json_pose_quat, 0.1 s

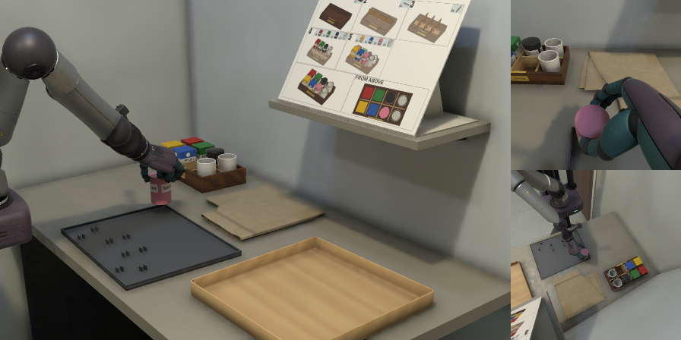R 510 -13 108, 19 50 -85, 93 -37 0, 49, tips 15 14 124, 23 77 126, 7 78 125, -10 40 59, -21 40 54. Base. Camera -342 -1607 717, 56 77 -32, 81 -59 -2
{"arm": {"position": [0.510, -0.013, 0.108], "rotation": [0.157, -0.795, -0.540, -0.229], "gripper": 0.049, "thumb": [0.015, 0.014, 0.124], "index": [0.023, 0.077, 0.126], "middle": [0.007, 0.078, 0.125], "ring": [-0.010, 0.040, 0.059], "little": [-0.021, 0.040, 0.054]}, "base": [0.000, 0.000, 0.000]}

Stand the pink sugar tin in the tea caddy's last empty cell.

{"arm": {"position": [0.554, 0.024, 0.137], "rotation": [0.149, -0.806, -0.525, -0.229], "gripper": 0.034, "thumb": [0.016, 0.024, 0.123], "index": [0.023, 0.072, 0.125], "middle": [0.007, 0.072, 0.124], "ring": [-0.010, 0.040, 0.058], "little": [-0.021, 0.040, 0.053]}}
